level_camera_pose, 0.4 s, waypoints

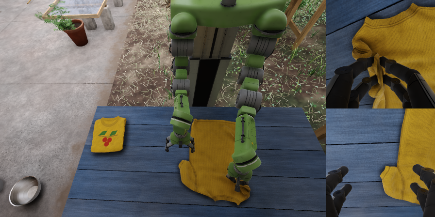R 38 821 297, -1 100 -9, 100 0 -6, 112, tips 18 -64 147, 18 64 147, -18 64 147, -18 -63 147. L 301 856 153, 15 99 -7, -90 17 40, 0, tips 19 3 147, 18 -13 147, -18 -7 147, -18 9 147. Base. Camera 1750, -5 83 55, 100 6 0
R509705324499600491600500494112t500500500i500500500m500500500r500500500 L575714288515599493410517540000t500500500i500500500m500500500r500500500 B500500500

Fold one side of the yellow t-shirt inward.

R510705324499600491600500494114m500501500 L570719289518598490414520547000t500473482i500540474m500539472r500461473
